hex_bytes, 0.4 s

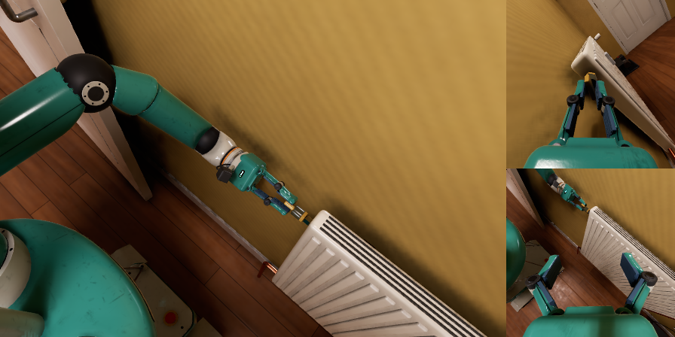R 130 432 -97, 10 60 79, 97 -22 5, 96. L 119 654 269, 76 -1 -65, -45 72 -53, 17. Camera 1429, 7 88 47, 100 -7 0

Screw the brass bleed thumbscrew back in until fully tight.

8008008008008008000008008008008007FEB99FFF
